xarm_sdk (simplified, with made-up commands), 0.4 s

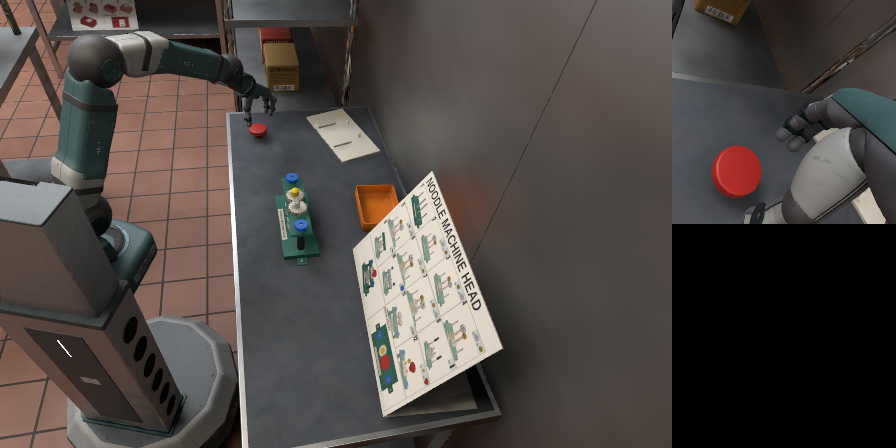R 586 -257 86, 0 0 -100, 89 -46 0, 69, tips 15 5 124, 24 89 126, 7 88 125. Base. Camera -544 -612 883, 68 5 -73, 15 -99 7
arm.set_servo_cartesian([586.2, -256.6, 85.8, -180.0, 0.2, 62.8])
arm.set_gripper_position(612)
arm.move_thumb(15.2, 4.6, 124.4)
arm.move_index(24.0, 88.9, 125.5)
arm.move_middle(6.6, 88.4, 125.4)
base.move(0.0, 0.0, 0.0)

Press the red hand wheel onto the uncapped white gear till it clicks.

arm.set_servo_cartesian([600.0, -247.4, 60.6, -179.9, -0.3, 63.7])
arm.set_gripper_position(608)
arm.move_thumb(15.3, 5.1, 124.4)
arm.move_index(23.9, 89.1, 125.5)
arm.move_middle(6.5, 88.5, 125.3)
